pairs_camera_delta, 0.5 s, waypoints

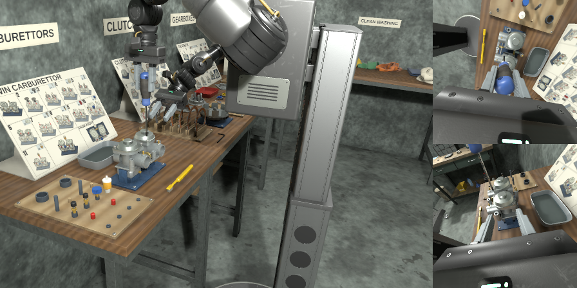R -199 -98 1251, -36 70 -61, -93 -20 32, 48. L -213 -172 1065, -8 93 36, -94 -19 29, 33. Base. Camera 1428, 6 -92 -40

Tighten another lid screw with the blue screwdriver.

R: position x=+0 y=+1 z=+0 | L: position x=-1 y=+6 z=-12 rotation rx=+4.4 ry=-62.2 rz=-27.1 grip=-33 | base forward=+0 left=+0 turn_left=+0.0
